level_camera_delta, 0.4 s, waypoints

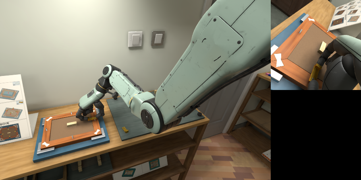R -196 537 576, 3 100 2, -94 3 -34, 22, tips 22 28 129, 23 83 130, 8 54 76, -13 51 67. Base. Camera 588, 3 52 85, 100 -5 0

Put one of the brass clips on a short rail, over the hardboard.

R500506500500500500484t500506498i500494498m500499501r500499501 B500500500
